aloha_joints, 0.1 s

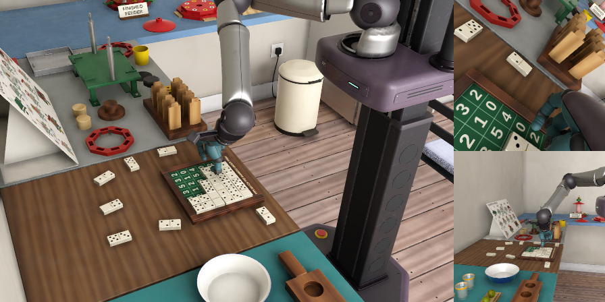R joints 47 94 56 107 59 -93 -22, 441 -90 32, 0 1 -100, 3 -100 -1, 24, tips 17 20 108, 16 74 110, 6 44 65, -10 41 57, -22 40 52. Torso joints 812. Base. Camera 910 896 869, -38 -72 -58, -89 45 3
[0.815, 1.648, 0.974, 1.870, 1.025, -1.619, -0.376, 0.25, 0.017, 0.020, 0.108, 0.016, 0.074, 0.110, 0.006, 0.044, 0.065, -0.010, 0.041, 0.057, -0.022, 0.040, 0.052, 0.812, 0.000, 0.000, 0.000]

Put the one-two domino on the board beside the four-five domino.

[0.841, 1.560, 0.941, 1.868, 0.914, -1.447, -0.651, 0.40, 0.015, 0.011, 0.115, 0.014, 0.083, 0.115, 0.006, 0.044, 0.071, -0.010, 0.040, 0.061, -0.022, 0.039, 0.056, 0.812, 0.000, 0.000, 0.000]
